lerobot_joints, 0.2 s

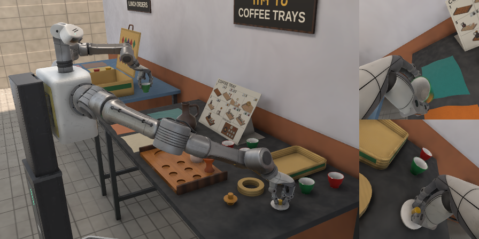R joints 32 82 -60 76 67 -27 39, 608 -716 28, 0 -1 -100, 94 -33 0, 10, tips 16 34 134, 26 60 135, 7 60 136, -11 45 64. L joints 70 88 -68 98 -106 58 -134, 638 425 244, 1 0 -100, -98 -21 -1, 49, tips 13 -17 134, 26 -82 136, 6 -83 135, -11 -47 60. Torso joints 725. Base. Camera -334 -1502 828, 50 79 -36, 84 -54 -4
{"right_j1.pos": 32.2, "right_j2.pos": 81.8, "right_j3.pos": -59.9, "right_j4.pos": 76.0, "right_j5.pos": 66.6, "right_j6.pos": -27.5, "right_j7.pos": 38.6, "right_grip.pos": 10, "right_thumb_x.pos": 15.8, "right_thumb_y.pos": 33.7, "right_thumb_z.pos": 134.4, "right_index_x.pos": 25.7, "right_index_y.pos": 60.2, "right_index_z.pos": 135.4, "right_middle_x.pos": 6.6, "right_middle_y.pos": 59.7, "right_middle_z.pos": 135.9, "right_ring_x.pos": -11.0, "right_ring_y.pos": 44.6, "right_ring_z.pos": 64.3, "left_j1.pos": 70.0, "left_j2.pos": 88.1, "left_j3.pos": -67.8, "left_j4.pos": 97.5, "left_j5.pos": -106.3, "left_j6.pos": 58.0, "left_j7.pos": -134.1, "left_grip.pos": 48, "left_thumb_x.pos": 13.0, "left_thumb_y.pos": -16.6, "left_thumb_z.pos": 133.9, "left_index_x.pos": 25.8, "left_index_y.pos": -81.7, "left_index_z.pos": 135.8, "left_middle_x.pos": 6.4, "left_middle_y.pos": -82.7, "left_middle_z.pos": 135.5, "left_ring_x.pos": -10.7, "left_ring_y.pos": -47.0, "left_ring_z.pos": 60.1, "t1.pos": 724.8, "forward.pos": 0.0, "left.pos": 0.0, "turn_left.pos": 0.0}

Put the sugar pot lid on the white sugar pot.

{"right_j1.pos": 32.4, "right_j2.pos": 83.1, "right_j3.pos": -59.5, "right_j4.pos": 77.5, "right_j5.pos": 66.9, "right_j6.pos": -28.3, "right_j7.pos": 38.9, "right_grip.pos": 0, "right_thumb_x.pos": 16.8, "right_thumb_y.pos": 40.7, "right_thumb_z.pos": 132.4, "right_index_x.pos": 25.3, "right_index_y.pos": 57.0, "right_index_z.pos": 134.4, "right_middle_x.pos": 7.1, "right_middle_y.pos": 56.0, "right_middle_z.pos": 134.7, "right_ring_x.pos": -10.9, "right_ring_y.pos": 44.4, "right_ring_z.pos": 64.8, "left_j1.pos": 70.0, "left_j2.pos": 88.1, "left_j3.pos": -67.8, "left_j4.pos": 97.6, "left_j5.pos": -106.2, "left_j6.pos": 58.0, "left_j7.pos": -134.1, "left_grip.pos": 33, "left_thumb_x.pos": 13.0, "left_thumb_y.pos": -25.7, "left_thumb_z.pos": 132.9, "left_index_x.pos": 24.9, "left_index_y.pos": -77.6, "left_index_z.pos": 135.4, "left_middle_x.pos": 6.3, "left_middle_y.pos": -77.8, "left_middle_z.pos": 134.5, "left_ring_x.pos": -10.7, "left_ring_y.pos": -47.1, "left_ring_z.pos": 60.1, "t1.pos": 724.8, "forward.pos": 0.1, "left.pos": 0.0, "turn_left.pos": 0.0}
